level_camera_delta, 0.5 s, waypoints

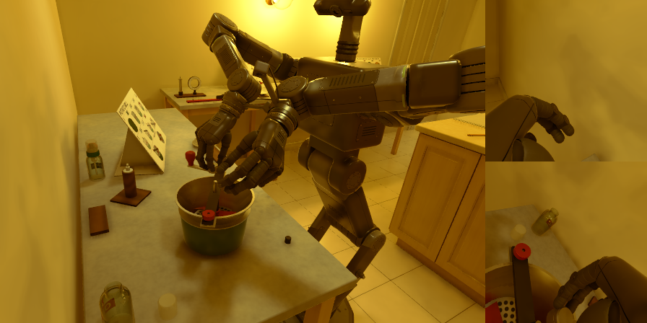R -59 347 707, -7 100 5, -66 0 -75, 17, tips 15 29 124, 24 59 125, 6 63 125, -10 43 56, -22 42 51. L -18 252 469, -75 64 -16, -21 0 98, 44, tips 15 -17 124, 23 -77 126, 6 -76 125, -10 -40 66, -22 -40 60. Base. Camera 584, 2 43 90, 100 -5 0

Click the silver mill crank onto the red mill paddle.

R507524499502500503486t501514496i499494498m500491496r499499501l501499501 L500501500500500500501t501501500i500500500m500500500r500500500l500500500 B500500500
